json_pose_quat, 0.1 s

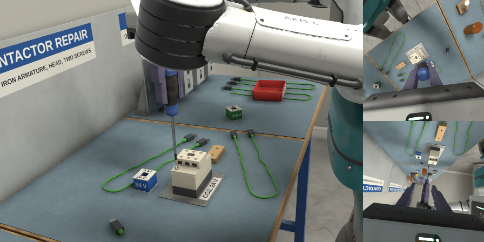R 431 -145 259, 17 89 -42, -98 19 0, 55. L 443 64 230, 0 0 -100, 56 83 0, 29. Base. Camera 218 734 478, 27 -88 -40, -96 -26 -7
{"right": {"position": [0.431, -0.145, 0.259], "rotation": [0.415, -0.536, 0.651, 0.342], "gripper": 0.055}, "left": {"position": [0.443, 0.064, 0.230], "rotation": [0.000, 0.290, 0.957, -0.001], "gripper": 0.029}, "base": [0.000, 0.000, 0.000]}

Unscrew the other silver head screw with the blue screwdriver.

{"right": {"position": [0.430, -0.145, 0.259], "rotation": [0.415, -0.535, 0.651, 0.342]}, "left": {"position": [0.443, 0.064, 0.215], "rotation": [0.000, 0.420, 0.907, 0.000], "gripper": 0.000}}
